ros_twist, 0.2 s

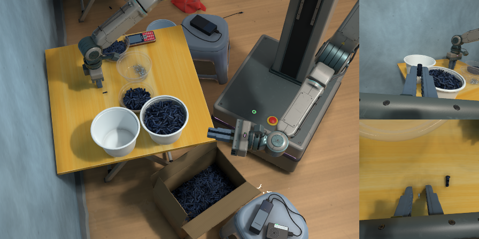R 522 -608 14, 1 0 -100, 68 73 1, 22. L 598 -52 221, 34 -94 0, -94 -34 0, 7. Camera 1253 252 1480, -44 -28 -85, -53 85 -1

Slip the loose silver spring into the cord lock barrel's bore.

right_twist: {linear: {x: -0.002, y: -0.001, z: -0.001}, angular: {x: 0.00, y: 0.00, z: 0.00}}
right_gripper: {position: 0.000}
left_twist: {linear: {x: 0.000, y: 0.000, z: 0.000}, angular: {x: 0.00, y: 0.00, z: 0.00}}
left_gripper: {position: 0.000}
